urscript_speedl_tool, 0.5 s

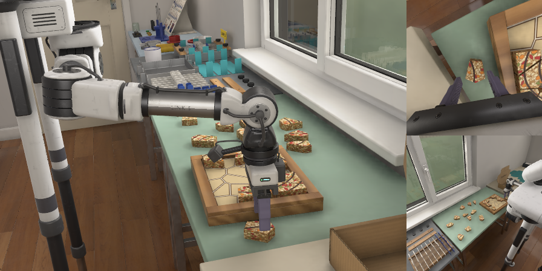R 82 493 805, 0 100 -1, -4 1 100, 57. Base. Camera 542, -3 37 93, 100 7 0

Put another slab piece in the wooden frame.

speedl(in_tool([0.001, 0.000, 0.046, 0.00, 0.00, 0.02]), a=5)
rq_move(129)
set_base([0.000, 0.000, 0.000])
